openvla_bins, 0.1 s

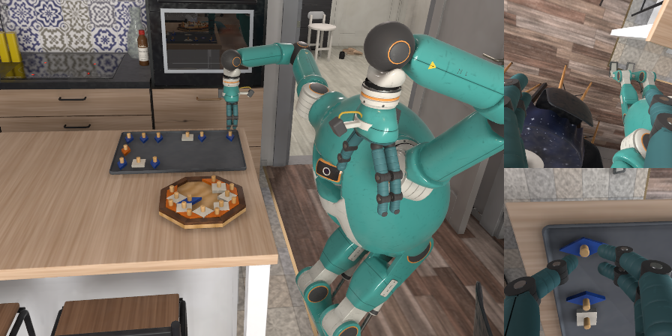R -78 -165 1623, -2 90 43, 16 43 -89, 21, tips 0 -20 146, 12 19 146, -12 19 147. L 194 26 758, -3 88 48, -34 -46 82, 126, tips 0 75 145, 12 -74 147, -12 -74 147. Base. Camera 702, 3 -88 -48

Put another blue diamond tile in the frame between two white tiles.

128 129 129 128 128 128 45 128 128 128 128 128 128 128 128 128 128 128 128 128 128 128 255 128 128 128 128 128 128 128 128 128 128 128 128
